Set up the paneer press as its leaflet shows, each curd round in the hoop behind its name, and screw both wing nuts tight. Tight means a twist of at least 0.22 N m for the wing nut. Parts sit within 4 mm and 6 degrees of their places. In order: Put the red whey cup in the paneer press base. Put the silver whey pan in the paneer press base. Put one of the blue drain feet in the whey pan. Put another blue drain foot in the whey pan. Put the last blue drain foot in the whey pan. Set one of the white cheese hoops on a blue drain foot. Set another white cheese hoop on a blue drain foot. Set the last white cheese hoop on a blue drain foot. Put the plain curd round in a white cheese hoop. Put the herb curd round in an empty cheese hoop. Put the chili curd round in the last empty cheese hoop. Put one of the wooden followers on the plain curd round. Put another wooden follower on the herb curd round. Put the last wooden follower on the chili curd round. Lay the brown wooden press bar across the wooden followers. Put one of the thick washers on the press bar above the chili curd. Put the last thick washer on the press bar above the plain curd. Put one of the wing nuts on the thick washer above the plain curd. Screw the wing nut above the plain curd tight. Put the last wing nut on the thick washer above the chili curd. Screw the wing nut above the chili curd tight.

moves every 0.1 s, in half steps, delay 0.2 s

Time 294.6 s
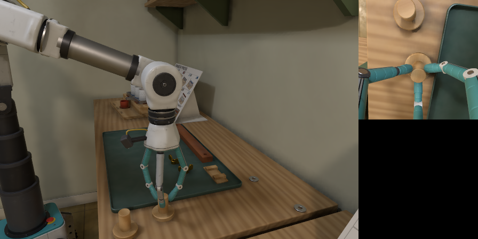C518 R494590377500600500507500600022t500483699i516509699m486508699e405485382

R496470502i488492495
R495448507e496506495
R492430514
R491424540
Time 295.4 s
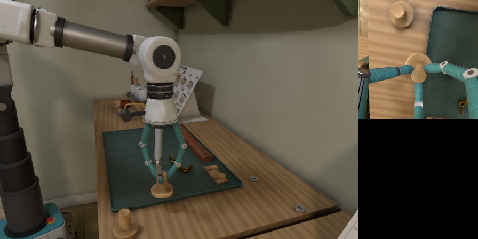C518 R492577385501600500507500600021t500484699i515509699m487508699e401484379

R478474641
R480478643
R480480643
R482480644
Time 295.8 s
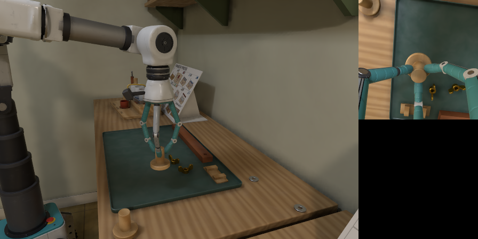C518 R489571408501600500507500600021t500484699i515509699m487508699e401484380

R479480644
R479480644
R479480644
R480482643
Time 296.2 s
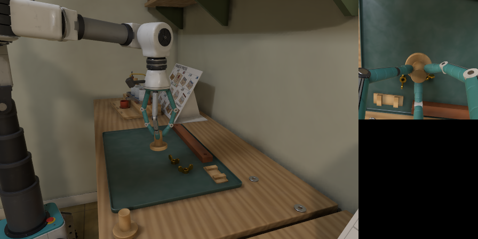C518 R487568433501600500507500600021t500484699i515509699m487508699e407485383

R480482643
R480482643
R480480643
R479480644e567514572
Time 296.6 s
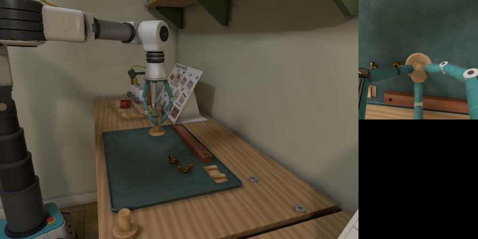C518 R483566457501600500507500600021t500484699i515509699m487508699e416487391

R479482644e567508579
R480486643
R481490638
R482498619
